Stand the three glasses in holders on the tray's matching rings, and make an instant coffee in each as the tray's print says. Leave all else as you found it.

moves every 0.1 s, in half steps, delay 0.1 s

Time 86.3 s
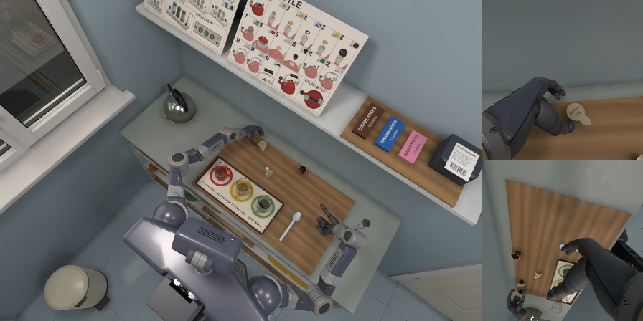C565 R618834339457534584516594470092t515493624i524601625m506600625r490540566l479539560e602834248 L553869453555582481458507409059t515490624i524415625m506416625r490460566l479461560e455816388

Rt500496499i493504499m499447461
Rt500496499i494504499m501461454
Rm502484465
hold
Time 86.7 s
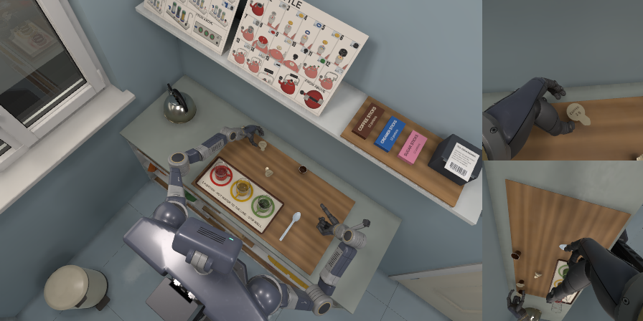C565 R618834339457534584516594470072t515489623i516606624m505545584r490540566l479539560e602834248 L553869453555582481458507409059t515490624i524415625m506416625r490460566l479461560e455816388

hold
hold
L507510490
L517524484
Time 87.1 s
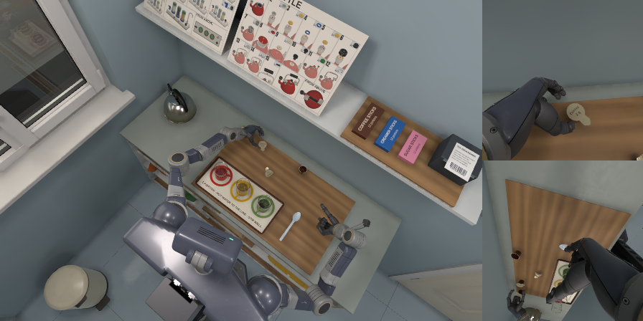C565 R618834339457534584516594470071t515488623i515604624m507544575r490540566l479539560e602834248 L553869453555582481459507409059t515490624i524415625m506416625r490460566l479461560e455816388

L522532482502502501500e524512496
L519534483e525514494
L515528487e521516493
L509522491e517514493
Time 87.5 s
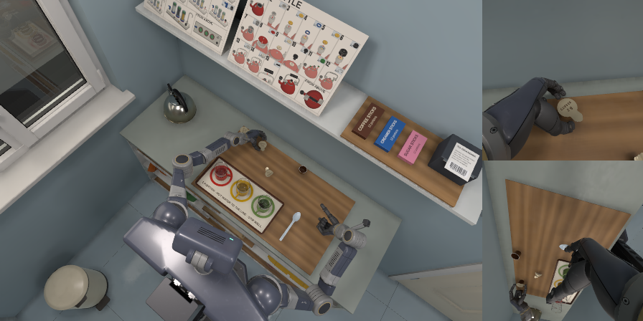C565 R618834339457534584516594470071t515488623i515604624m507544575r490540566l479539560e602834248 L558877449554582481457507410059t515490624i524415625m506416625r490460566l479461560e458819387

L503512493
hold
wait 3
L498496499
hold
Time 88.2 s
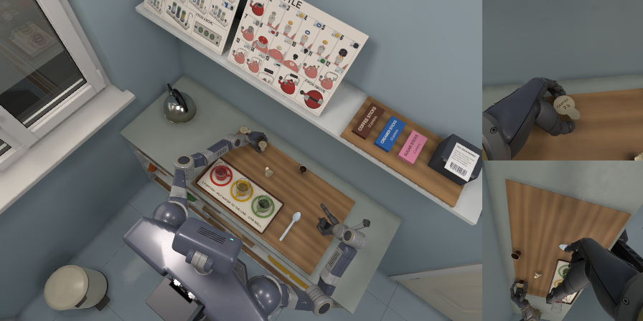C565 R618834339457534584516594470071t515488623i515604624m507544575r490540566l479539560e602834248 L559879448554582481458507410059t515490624i524415625m506416625r490460566l479461560e460820387

hold
hold
Lt500491500i500508500m500508500
Lt500488500i500512500m500512500
Lt500488500i500512500m500512500
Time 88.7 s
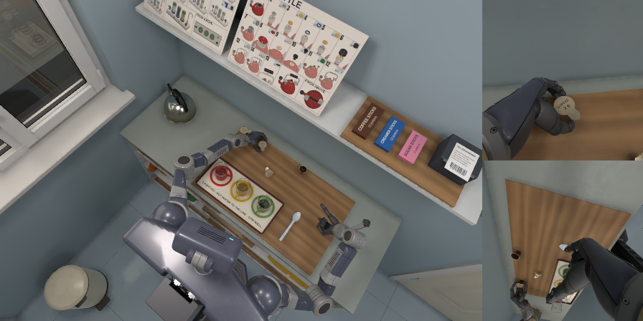C565 R618834339457534584516594470071t515488623i515604624m507544575r490540566l479539560e602834248 L559879448554582481458507410052t515487625i524419625m506420625r490460566l479461560e460820387

Lt500489500i500512500m500512500
Lt500490500i500512500m500512500
Lt500496499i500503499m500503499
Lt501484496i499508498m500508497r500500498l500500498
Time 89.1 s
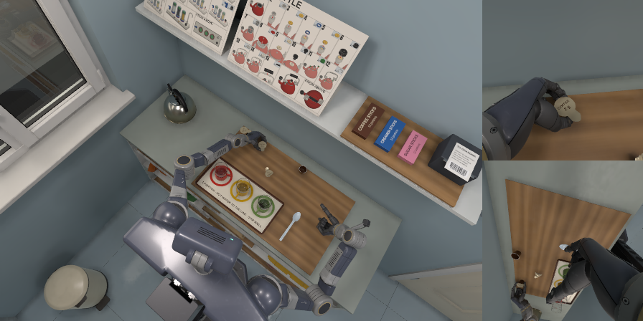C565 R618834339457534584516594470071t515488623i515604624m507544575r490540566l479539560e602834248 L559879449554582481458507410034t515480625i524431626m506431627r490460566l479461560e460820387

Lt502474493i498513496m499513495r500500497
Lt502473493i498514497l501500497
Lr500500497
Lr500500497l501499498
Ll500500498
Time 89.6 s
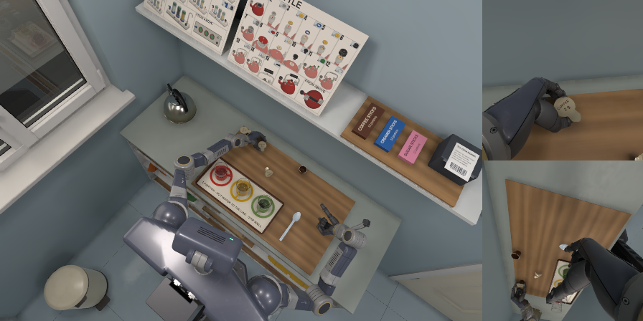C565 R618834339457534584516594470071t515488623i515604624m507544575r490540566l479539560e602834248 L559879448554582481458507410031t515478625i524432626m506433626r490460562l479461556e460820387

Lr500500497l500500498
R486500511502502501500t500508501i500492501 L498480495
R462504533505502503500t500511501i500488501 L497448488501498498500r500499497l500499498
R443508548508502502500t500513501i500488501 L495428473501496498500e464434523
R434510554510502503500t500512500i500494499 L490430451500494500500e458414522
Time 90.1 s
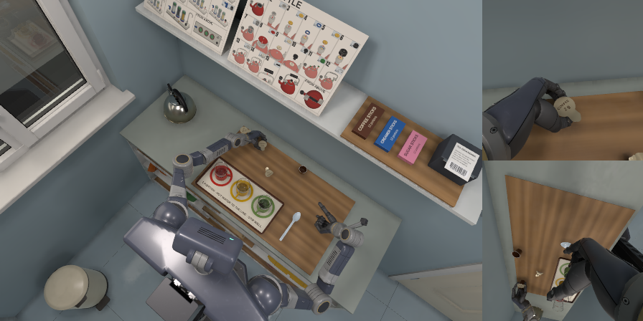C565 R614834342457532585514595472060t515495624i515596626m507544575r490540566l479539560e601835250 L559874447555582482458508410031t515479625i524432626m505433626r490460559l479460554e457817388

R430512557511502505500t500512500i500492499 L488436434497490501500r500499498l500499498e455430511
R431512560513504506500t500513500i500490500 L491440422498488499500e459460502
R430512562513504506500t500513500i500489500 L492444416498488499500e462482497
R426512566511504505500t500511500i500488500 L492444416498490499500r499499499e467494495
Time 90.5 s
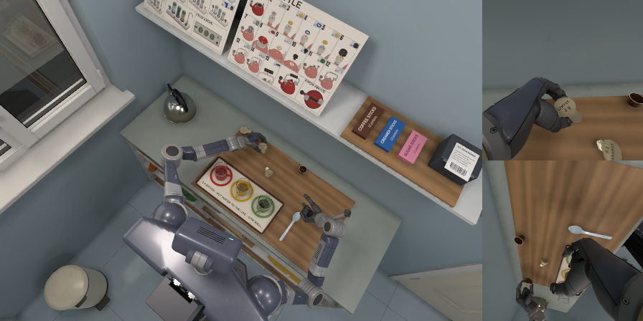C565 R599837356458523588511597479040t515510624i515585626m507544575r490540566l479539560e596841256 L557859435555582486464508407031t515479625i524432626m505433626r490459557l478459552e447802391

R416514573513504504500t500509500i500488500 L492444420498490499500e471496495
R411514577515504505500t500508500i500488500 L491450431498490499500e484496497
R411514577514504507500t500508500i500494500 L495462446498492499500e492500498
R416514573514504507500t500503500i500496500 L497476465498494499500e500500500
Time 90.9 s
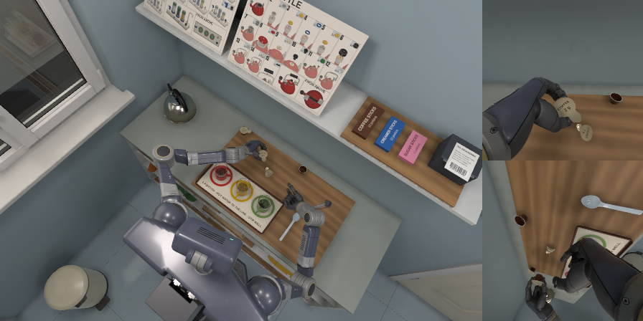C565 R581839372460513591506599489020t515522624i515570626m507544574r490540566l479539560e591846264 L555848418557582490472508404031t515479625i524432626m505433626r490458556l478459551e440800390

R426514566513504506500 L499490484e502498501
R441512553509502504500t500503499i500493499m500500499l500500499 Le502498501
R455508538507502503500t500502500i500499500m499500500 L501500498500502500500
R473504523506502501500
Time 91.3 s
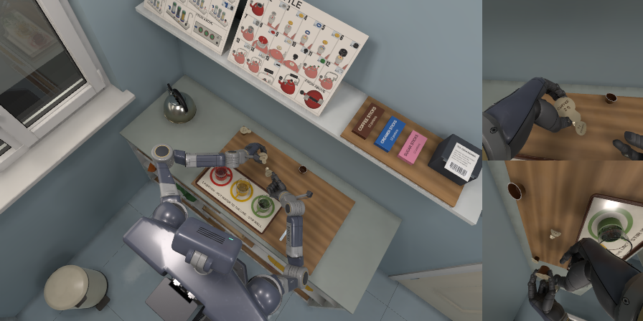C565 R565842388462503592501600497014t515526624i515566626m507544574r490540566l479539560e585848273 L554845414557581491475507403031t515479625i524432626m505433626r490458556l478459551e439800390

R489502508 L500498496
R498500499l500500501
hold
hold
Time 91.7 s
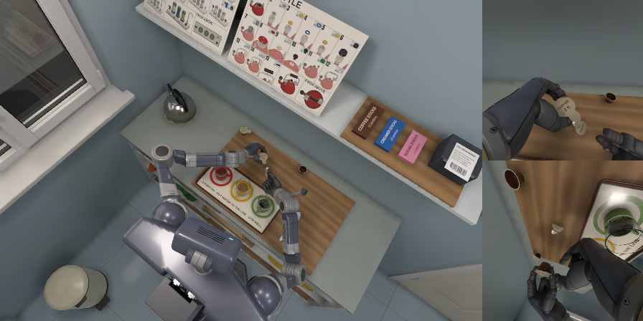C565 R561843391463500593501600500013t515527625i516566626m506544574r490540566l479539560e583849275 L554845414557581491474507404031t515479625i524432626m505433626r490458556l478459551e439800390

hold
hold
L501500498
hold
L500500496
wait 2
R493498514t500503500i500498500
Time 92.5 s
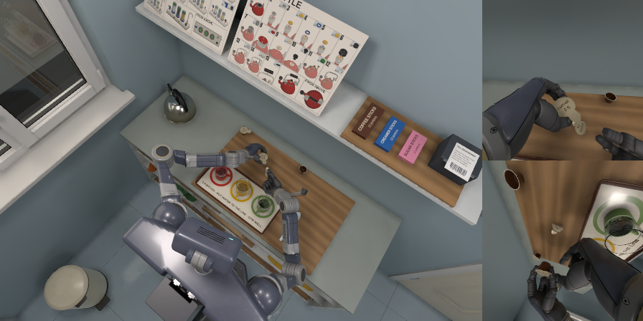C565 R561843391463500593501600500013t515527625i516566626m506544574r490540566l479539560e584849275 L555845413557581490474507404031t515479625i524432626m505433626r490458556l478459551e439800390

R487496531499500502500t500506499i500494499m500500499l500500499
R483496539t500503500i500498500m501500500
R483498540e503480535
R485498531l501500500e504482529
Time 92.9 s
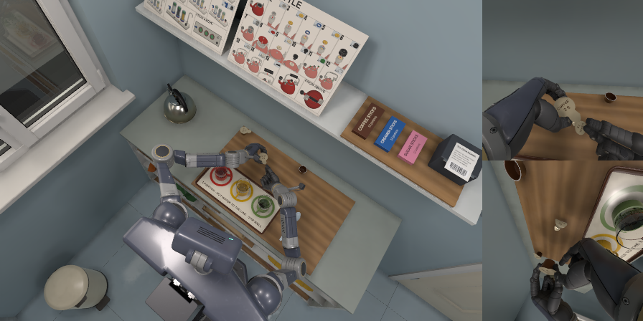C565 R558843398462501593500600499007t515531624i516562625m506544574r490540566l478539559e584846280 L555845414557581490474507404031t515479625i524432626m505433626r490458556l478459551e439800390

R490498520
R494498508
hold
R499498497502500501500
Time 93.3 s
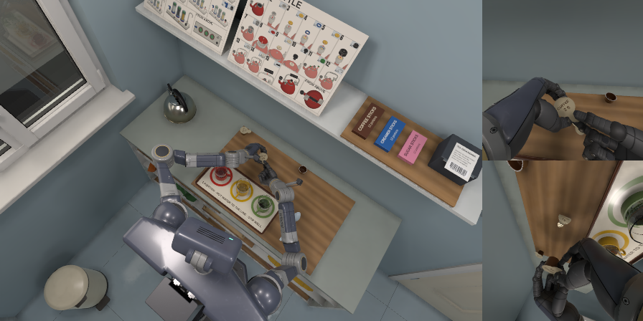C565 R557843403463501593500600499008t515531625i516563626m507544574r490540566l479539559e584844285 L554845414557581491474507404031t514478625i524432626m505433626r490458556l478459551e439800390

hold
hold
Rt500505500i500495500
Rt500506500i500494500
Ri500493500
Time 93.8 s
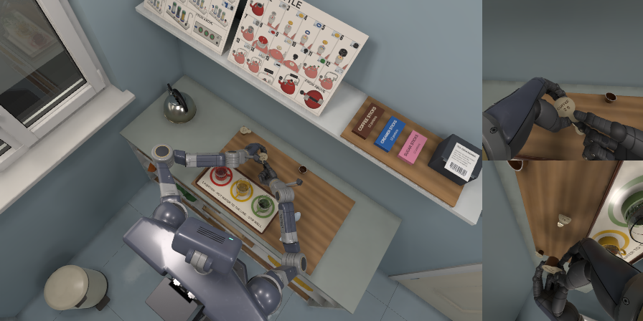C565 R557842403463500593500600500007t515531625i516563626m507544574r490540566l479539559e584844285 L554845414557581490474507404031t514478625i524432626m505433626r490458556l478459551e439800390

Rt500505500i501493500
Rt500505500i501493500
Rt500505500i501494499
Rt500505500
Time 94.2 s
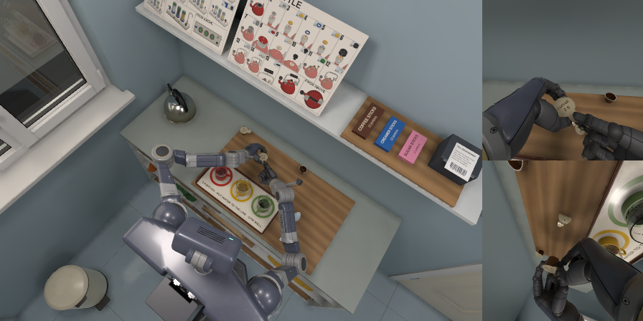C565 R557842403462500593500600500000t515538625i516554626m507544574r490540566l479539559e584844285 L555845413557581490474507404031t514479625i524432626m505433626r490458556l478459551e439800390

Rt501509497i502490497m499500499r500500499
Rt502520492i504479491m500500497r500500497l500500498
Rt503529486i506470485
Rt503530486i506470484m500500497r500500497l501500497
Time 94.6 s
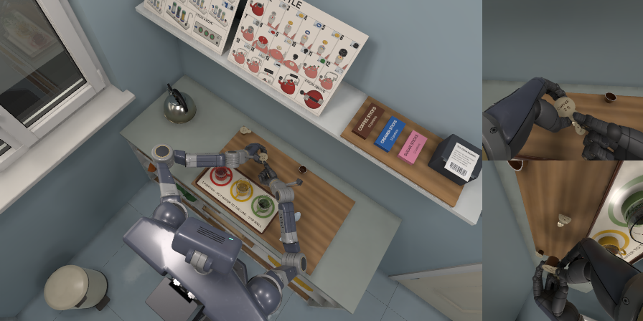C565 R557842403462500593500600500000t515539625i517552626m506544573r490540565l479539559e584844285 L555845413557581490474507404031t515479625i524432626m505433626r490458556l478459551e439800390

Rm500500497r500500497l501501497
R502496496m500500497
R502492496m500500497r500500497l500500498
R501490498m500500497r500500497l500500498
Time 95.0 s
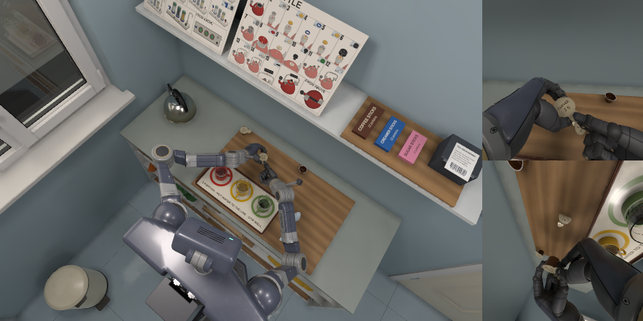C565 R557842403462500593500600500000t515540625i516552626m506544569r490540561l479540555e584844285 L555845413557581490474507404031t515479625i524432626m505433626r490458556l478459551e439800390

R498488499m500500497l500500498
R499488502m500500497r500501497l500501498
R499488502m500500497l500501498
R498488504
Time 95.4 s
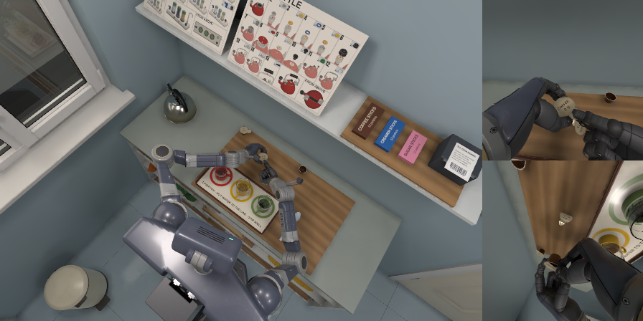C565 R557840403462500593500600500000t515540625i516552626m506544565r490541558l479540553e584843286 L555845413557581490474507404031t515479625i524432626m505433626r490458556l478459551e439800390

R500488504m500501498r499501499l500501499
R499488506
R498488508r500501499l500501499
R497486507r500502499
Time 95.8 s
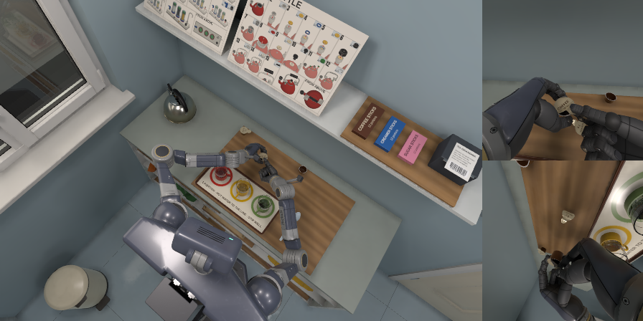C565 R556838405462500593500600500000t515540625i516552626m506545563r490542557l478541551e585841288 L555845414557581491474507404031t515479625i524432626m505433626r490458556l478459551e439800390

R497486507
R497486510
R498484513
R498480513
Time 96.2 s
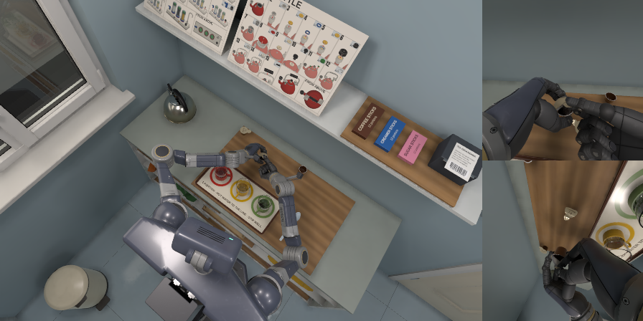C565 R556835408463500593500600500000t515540625i516552626m506545563r490543556l478542551e585839291 L555845414557581491474507404031t515479625i524432626m505433626r490458556l478459551e439800390

R497480512
R497478514
R497476514e504476520
R497472510e506476516
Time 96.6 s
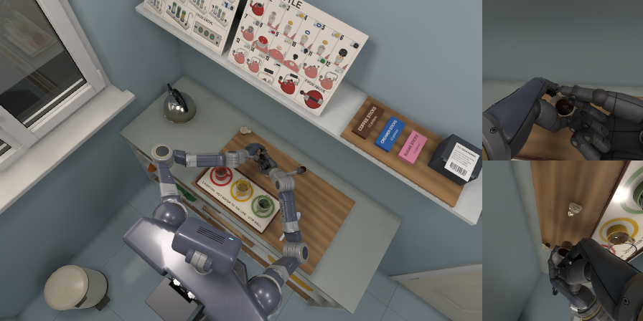C565 R555831412462500593500600500000t515540625i516552626m506545563r490543556l478542551e585835295 L555845414557581491474507404031t515479625i524433626m505433626r490458556l478459551e439800390

R498472504
R502476492
R509482473
R515484460
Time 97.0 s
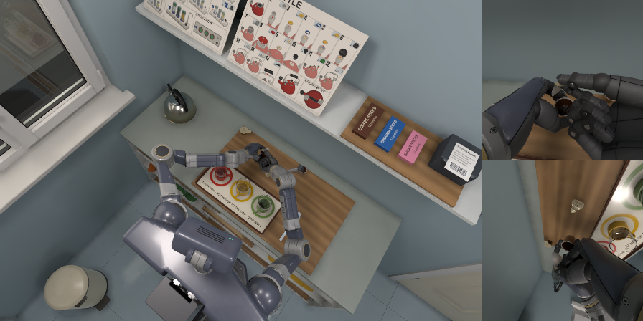C565 R555825412462500593500600500000t515540625i516552626m506545563r490543556l478542551e586831297 L554845414557581490474507404031t515479625i524433626m505433626r490458556l478459551e439800390

R516486459
R513486460
R513486460
R510490469
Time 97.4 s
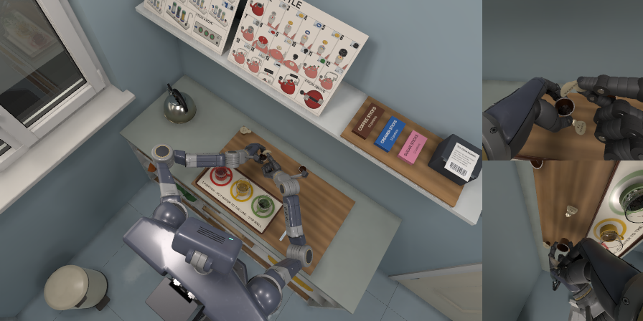C565 R559822403463500593500600500000t515540625i516552626m506545563r490543556l478542551e588834292 L555845413557581490474507404031t515479625i524433626m505433626r490458556l478459551e439800390

R505496485
Re507494499
R499498497
hold
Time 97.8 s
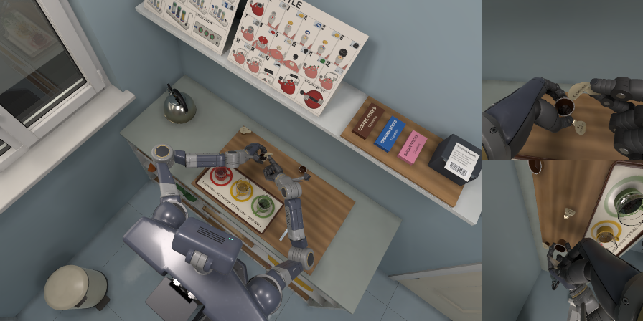C565 R560822400463500593500600500000t515540625i516552626m506545563r490543556l478542551e590835290 L555845414557581490474507404031t515479625i524433626m505433626r490458556l478459551e439800390

hold
R516520499489500495500 L489500486510504512500
R534544503476500490500 L479500474519510525500
R548562506467500486500 L473502465526514533500e513452506
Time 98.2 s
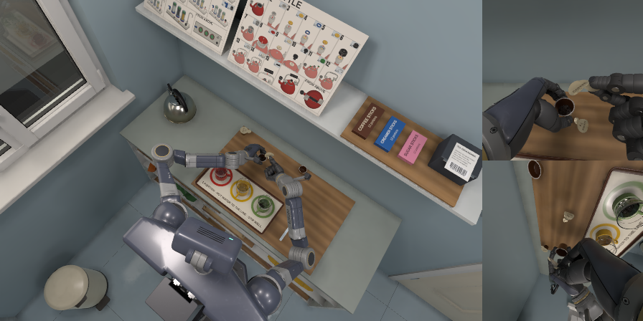C565 R562825401463507593502600494000t515540625i516552626m506545563r490543556l478542551e590834290 L553845412552585493471510405031t515479625i524433626m505433626r490458556l478459551e439799390

R556574507460500483500e505480513 L466504455530516539500e519444507
R561580507458500482500e502452537 L464504451531516542500e527444504
R562580510455500483500e497440543 L463506453531516542500e533448501
R562580510456500481500e483444554 L463508453533516543500e541452502
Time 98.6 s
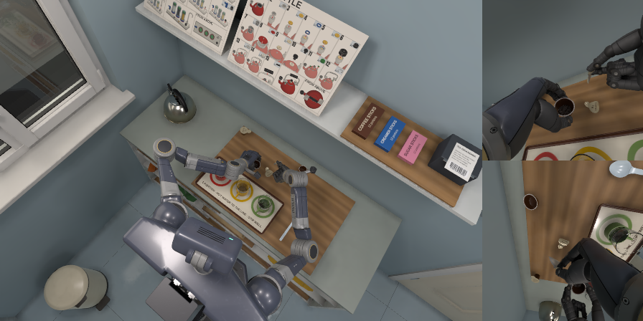C565 R575843403465539585515592464000t515540625i516552626m506545563r490543556l478542551e592826296 L544847403525596510456520413031t515479625i524433626m505433626r490458556l478459551e443788391

R558584508456500481500e468450562 L463510453533518543500e550456502
R554582504463502484500e458456560 L465508454531518542500e555460498
R546582498470502488500 L465508454531516542500e561468498
R533576483482502491500 L465508454531516542500e569476496
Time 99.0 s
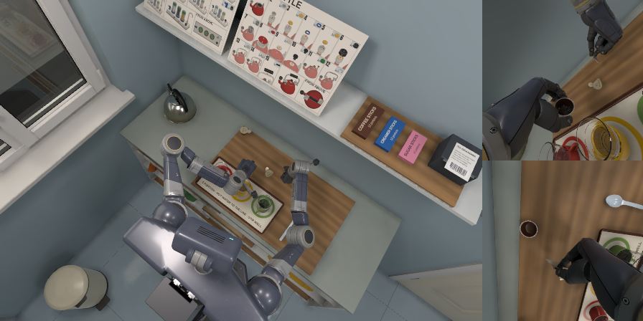C565 R588863404471566569525575439000t515540625i517552626m506545563r490543556l478542551e586815308 L535849395497594533437524426031t515479625i524433626m505433626r490458556l478459551e452778391

R522564468 L466510455533516543500e579484494
R517544461 L479510461533516543500e587490491
R512524466 L493508472533516543500e592496485
R508510479 L502508481533516543500e593500478
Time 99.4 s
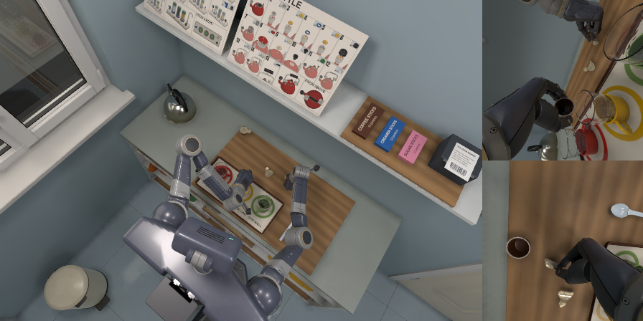C565 R592876398474570566526571435000t515540625i517551626m506545563r490543556l478542551e585819307 L528851387475578557422518440031t515479625i524433626m505433626r490458556l478459551e470774389

R502504492498500499500 L507508486532516544500e588506474
L508508488530516543500e583510467
R496496498500500500500 L507506486531516542500
L508504484533518543500
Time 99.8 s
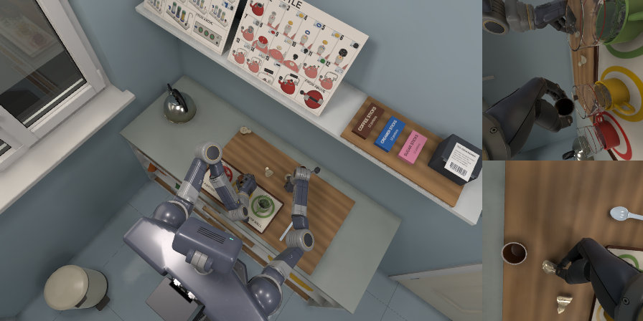C565 R593877397474571565527570434000t515540625i517551626m506545563r490543556l478542551e586820305 L529851385462550577411503454031t515479625i524433626m505433626r490458556l478459551e489775383

L508504484533518543500
L505506485532516540500e562518459
L503504486532516540500e556518458
L502502487528516538500e544514464
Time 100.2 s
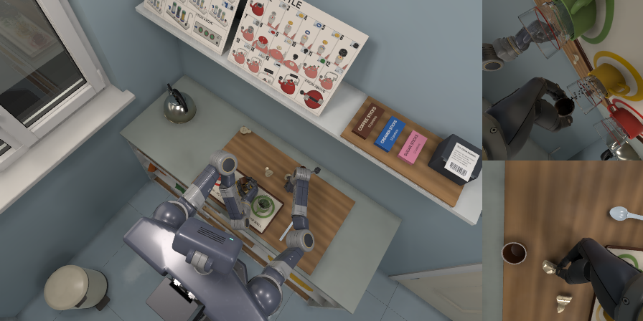C565 R593877396474571566526571434000t515540625i517551626m506545563r490543556l478542551e586820305 L531851383462516591408484464031t515479625i524433626m505433626r490458556l478459551e504779375

L501500489525512532500e535514470
L498498490519510525500e525510476
L497498492512508517500e519502480
L497498496507504508500
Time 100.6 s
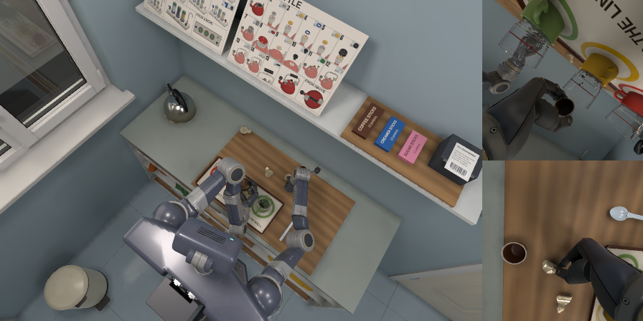C565 R593877396474571566526571434000t515540625i517551626m506545563r490543556l478542551e586820305 L531850381470492595410469469031t515479625i524433626m505433626r490458556l478459551e513782367

hold
hold
hold
hold
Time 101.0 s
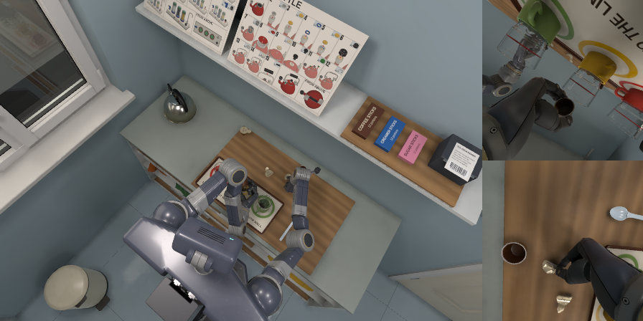C565 R593877396474571565526571434000t515540625i517551626m506545563r490543556l478542551e586820305 L531850381471489595410468469031t515479625i524433626m505433626r490458556l478459551e514782366

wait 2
R498498499
hold
R496498498
hold
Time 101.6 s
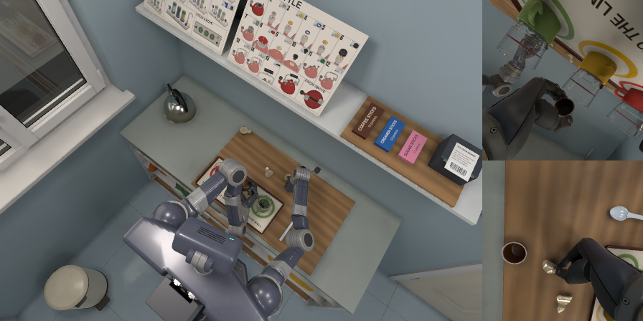C565 R593877397474571566526571434000t515540625i517551626m506545563r490543556l478542551e586820305 L531850381471489595410468469031t515479625i524433626m505433626r490458556l478459551e514782366

hold
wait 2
Rt503529486 L496500503490494488500
Rt502520491i504480491m500500502r500499502l500499501 L497500507480490477500
R498498499t501502497i501499498m500500506r500499504l501499503 L496500509474486467500
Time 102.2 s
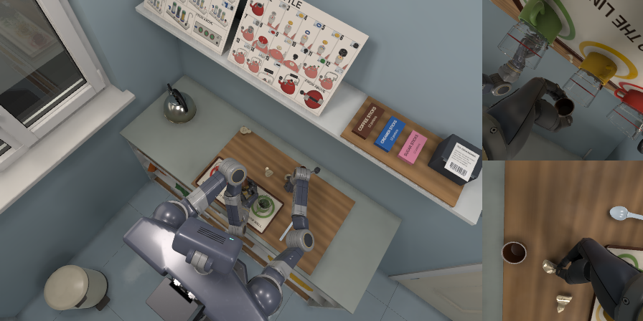C565 R593877397474571566526571434000t515540625i517551626m506545563r490543556l478542551e586820305 L531850381469493595410470469031t515479625i524433626m505433626r490458556l478459551e513782367

Rt500489500i499513500m500497509r500496507l501498507 L495498511468484460500
Rt500487500i498516500m500499508r500498508l501499505 L494494513467482457500e445478540
R499496497t500486501i498516500m500500502l500499503 L493494514468482456500e438478541
R503486488t500494500i499507500m500500502l500500502 L497496521468482456500e432482540
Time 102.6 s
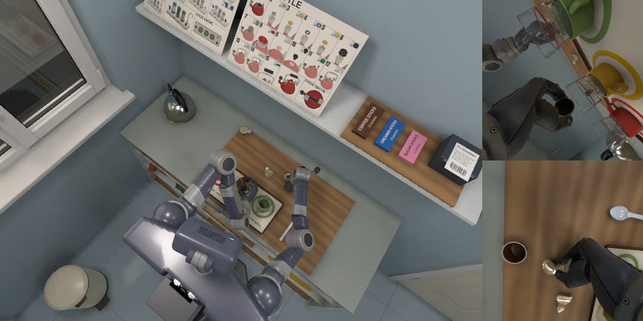C565 R593877397474571565526571434004t515532624i516560625m507543571r490540563l479540556e586820305 L530851383460525588408488462031t515479625i524433626m505433626r490458556l478459551e503778376

R506472478502500501500t500499500i500501500m500500502 L502498532467482457500
R511460463504498502500r500500501l500500502 L512504548467482457500
R520452450507498503500t500501500 L523510562468482456500
R529446432511498505500 L528512571468484456500e415502528
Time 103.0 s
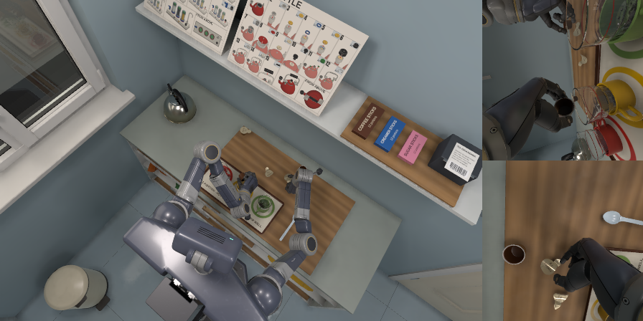C565 R595871392473570566526572435014t515526624i515567625m507543574r490540566l478540558e591822300 L531853390463559572414507450031t515479625i524433626m505433626r490458556l478459551e486775385

R536442417514496507500 L530512575467484457500e421508521
R539442410518496509500l501500501 L530512575467482457500e427518518
R538442407520494510500e531524404 L530516577468482456500e432532516
R538442407520494510500e522520409 L529516578468482456500e439540515
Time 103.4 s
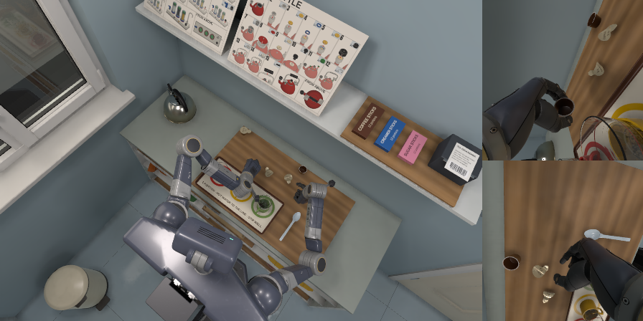C565 R602858376469561573524579444013t515527624i515567625m507543574r490540566l478539559e600828281 L539857406478584549427519435031t515479625i524433626m505433626r490458556l478459551e468777390

R538444407518496509500e512518417 L527518578468484456500e449546509
R539444410518496509500e505516425 L528520576466484455500e459550507
R537446414520494510500e502512432 L528520576466482457500e470554503
R534450421518494509500 L526520575467482457500e484556501
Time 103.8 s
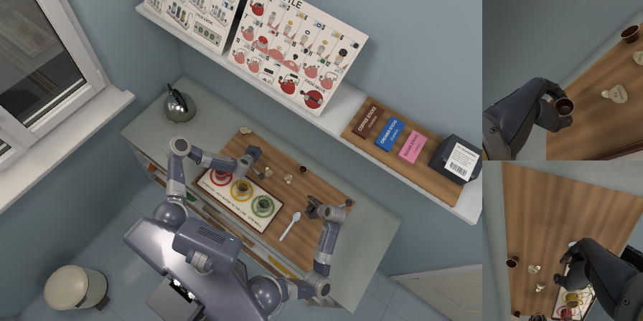C565 R611845356463547580520588457013t515527624i515567625m507543574r490540566l479539560e603832261 L546861423504597524444523420031t515479625i524433626m505433626r490458556l478459551e456786392

R528458433514496509500 L527522573469482458500e494554499
R520468450508498506500 L527522569471484459500e505550498
R515476465507498503500 L525522563472486462500e517546497
R507488481 L520528554475486468500e527544495
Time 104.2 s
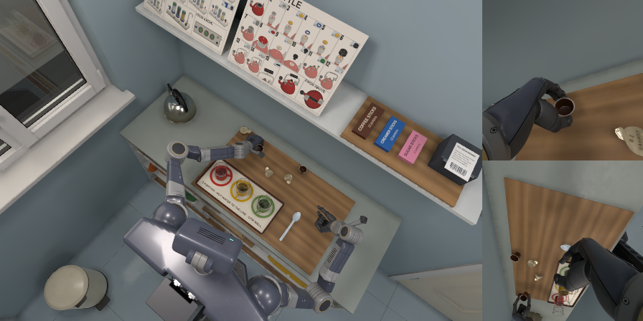C565 R617836341458536583516593468013t515527624i515567625m507543574r490540566l479539560e603834250 L554866439533594503462516409031t515479625i524433626m505433626r490458556l478459551e454797392

L517536544480488473500e529546494
L513544528485492480500e530548492
L508544515492496489500e527544491
L502536505498498495500e518534491
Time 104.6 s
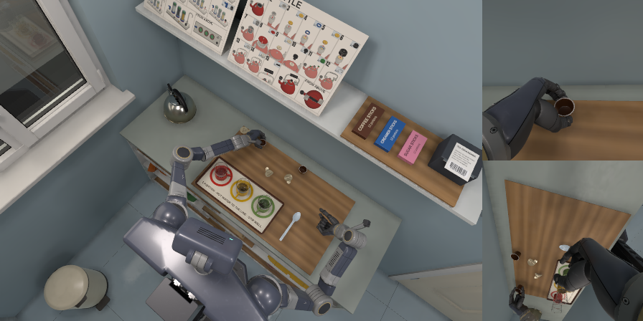C565 R618834339457534584515594469013t515527624i515567625m507543574r490540566l479539560e603834248 L558873449553585492473508404031t515479625i524433626m505433626r490458556l478459551e459806391

L501528498e514522494
L499514497
R498498499
hold
